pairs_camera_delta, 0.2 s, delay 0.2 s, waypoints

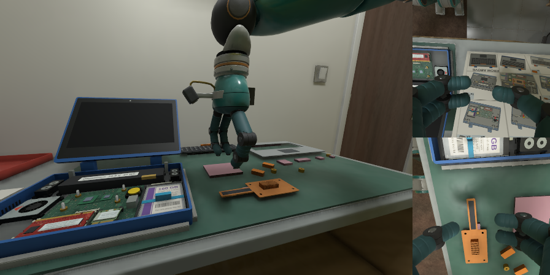R 41 41 266, -1 98 18, -25 -18 95, 42, tips 0 -35 134, 12 23 131, -12 24 131. L -400 -98 68, -1 98 18, -97 4 -25, 24, tips 0 22 129, 12 -20 131, -12 -20 130. Base. Camera 164, 0 -98 -18

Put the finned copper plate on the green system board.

R: position x=+41 y=+4 z=-1 rotation rx=+0.4 ry=-0.1 rz=+0.0 grip=-11 thumb thumb_x=+0 thumb_y=+8 thumb_z=-5 index index_x=+0 index_y=-4 index_z=+0 middle middle_x=+0 middle_y=-5 middle_z=+0 | L: position x=+1 y=+0 z=-1 rotation rx=-0.1 ry=+0.0 rz=-0.3 grip=-1 thumb thumb_x=+0 thumb_y=+1 thumb_z=+0 index index_x=+0 index_y=+0 index_z=+1 middle middle_x=+0 middle_y=+0 middle_z=+0 | base forward=+0 left=+0 turn_left=+0.0
